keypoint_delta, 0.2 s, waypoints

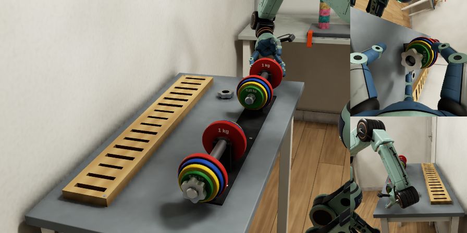R 311 558 1590, 0 41 -91, -70 -65 -29, 105, tips 0 -60 146, 52 30 146, -52 30 146. Base. Camera 635, -3 42 91, 100 6 0

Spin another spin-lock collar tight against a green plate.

R507469509479515504493489500t500500500i501500500m500500500 B500500500
